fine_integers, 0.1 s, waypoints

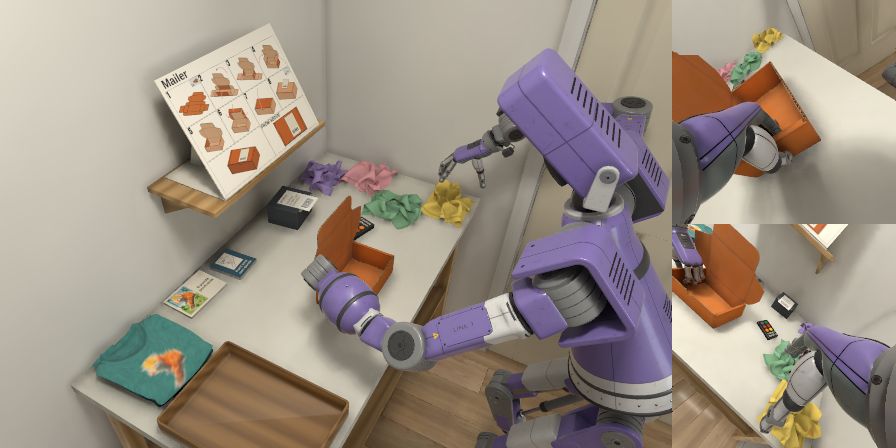R 425 -337 999, 0 -1 -100, 97 26 -1, 96, tips 15 -13 123, 21 106 124, 4 106 125, -13 107 122. L 555 128 809, 0 8 -100, -9 99 8, 4, tips 16 -43 122, 20 -61 125, 4 -63 123, -13 -63 121. Base. Camera 76 928 1875, 41 -65 -64, -85 -53 1
42539,-33707,99904,19075,24893,-168,9600,1523,-1253,12278,2128,10563,12426,409,10642,12515,-1272,10677,12191,55455,12833,80919,-1411,31293,1215,440,1552,-4278,12216,2043,-6123,12468,390,-6313,12315,-1282,-6317,12077,0,0,0

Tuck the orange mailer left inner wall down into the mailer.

42300,-33669,99929,18998,24952,-142,9600,1537,-1167,12317,2119,10508,12399,428,10715,12523,-1267,10674,12194,55264,12841,80829,-1426,31282,1254,75,1842,-6640,11017,1989,-4500,11869,407,-6024,12204,-1247,-6068,12024,4100,172,2
